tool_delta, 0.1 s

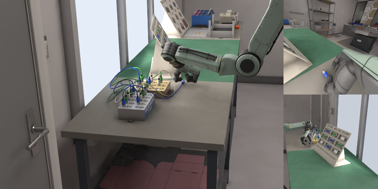R 186 651 1909, -15 87 46, 95 -1 32, 14, tips 22 33 129, 23 80 131, 8 52 89, -13 49 79. Base. Camera 673, -1 35 94, 100 4 0

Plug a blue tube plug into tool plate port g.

R503498516498499506499t500501500i500499500m500500499r500500499 B500500500
